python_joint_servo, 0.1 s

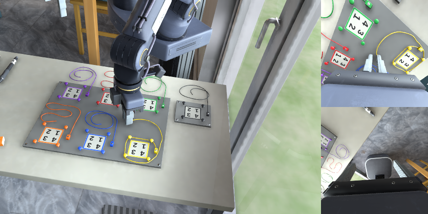R joints -37 43 -1 69 -16 80 40, 483 44 945, 0 0 -100, 0 -100 0, 110. L joints 18 35 -17 76 -8 60 137, 487 481 802, 0 0 -100, 26 97 0, 12. Torso joints 394. Camera 796 929 1407, -49 -51 -71, -78 62 10
right.servo_j([-0.640, 0.758, -0.020, 1.204, -0.273, 1.396, 0.701])
right.gripper.move(0.110)
left.servo_j([0.322, 0.617, -0.294, 1.319, -0.146, 1.040, 2.393])
left.gripper.move(0.012)
torso.move(0.394)

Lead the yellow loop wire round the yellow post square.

left.servo_j([0.323, 0.619, -0.294, 1.317, -0.146, 1.041, 2.392])
